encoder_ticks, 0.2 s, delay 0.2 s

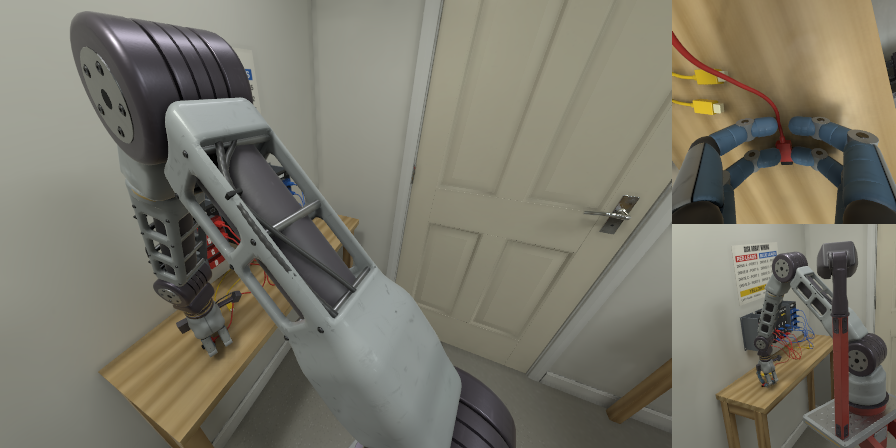R joints -16 39 118 -21 16 -145, 782 120 825, 16 -6 -99, -99 -2 -16, 10, tips 19 -13 130, 18 13 130, -18 15 131, -18 -11 129. Torso joints 419. Base. Camera 276 131 1414, 65 -56 -51, -65 -76 0
1865,2493,3388,1813,2231,394,10,19,-13,130,18,13,130,-18,15,131,-18,-11,129,419,0,0,2048

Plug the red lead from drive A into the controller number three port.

1857,2508,3359,1792,2257,465,10,19,-14,131,18,13,131,-18,11,130,-18,-20,136,419,0,0,2048
